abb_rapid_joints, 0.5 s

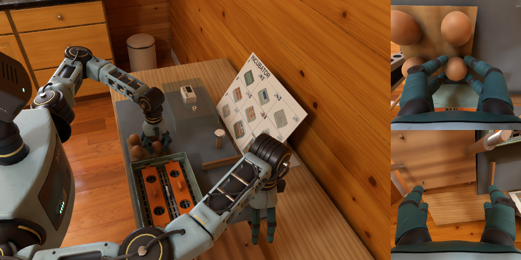R joints 97 11 -80 48 87 -103 -52, 595 -100 226, 0 0 -100, 0 100 0, 112, tips 19 -66 131, 19 66 131, -19 66 131, -19 -66 131. L joints 101 89 -114 128 -98 80 50, 352 339 55, 0 0 -100, 98 17 0, 26, tips 19 21 131, 19 -21 131, -19 -22 131, -19 22 131. Torso joints 630. Base. Camera 388 -524 925, 9 73 -68, 99 -12 0
T_ROB_R: MoveAbsJ [97.3,10.7,-79.7,48.2,87.5,-103.5,-52.2], vmax, fine, tool0;
T_ROB_R: g_MoveTo 111.7;
T_ROB_R: Set_thumb [18.6,-65.9,131.2];
T_ROB_R: Set_index [18.6,65.7,131.2];
T_ROB_R: Set_middle [-18.6,65.7,131.2];
T_ROB_R: Set_ring [-18.6,-65.7,131.2];
T_ROB_L: MoveAbsJ [101.3,88.9,-113.9,128.5,-97.8,80.0,50.2], vmax, fine, tool0;
T_ROB_L: g_MoveTo 25.9;
T_ROB_L: Set_thumb [18.7,21.1,130.9];
T_ROB_L: Set_index [18.6,-21.0,130.9];
T_ROB_L: Set_middle [-18.6,-22.0,130.6];
T_ROB_L: Set_ring [-18.6,21.9,130.7];
Set_torso [630.4];
Set_base [0.0,0.0,0.0];

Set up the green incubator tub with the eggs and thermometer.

T_ROB_R: MoveAbsJ [97.3,10.8,-79.7,48.3,87.5,-103.5,-52.2], vmax, fine, tool0;
T_ROB_L: MoveAbsJ [103.0,89.4,-111.6,129.5,-95.5,83.2,50.4], vmax, fine, tool0;
T_ROB_L: g_MoveTo 7.4;
T_ROB_L: Set_thumb [18.7,14.5,129.1];
T_ROB_L: Set_index [18.6,-10.9,128.1];
T_ROB_L: Set_middle [-18.6,-11.9,127.9];
T_ROB_L: Set_ring [-18.6,11.4,128.0];
Set_base [0.0,-0.1,0.0];
